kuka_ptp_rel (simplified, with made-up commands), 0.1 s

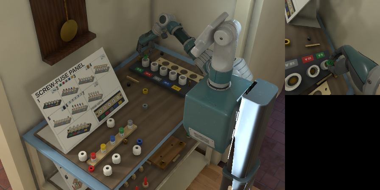R joints 49 35 -6 56 58 -85 -53, 652 -375 107, -1 0 -100, 76 65 0, 17, tips 15 31 124, 23 65 125, 6 62 125, -10 43 56, -22 42 51. Torso joints 680. Base. Camera -354 931 1309, 46 -58 -67, -79 -62 0

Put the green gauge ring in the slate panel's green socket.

GRIP(2.1)
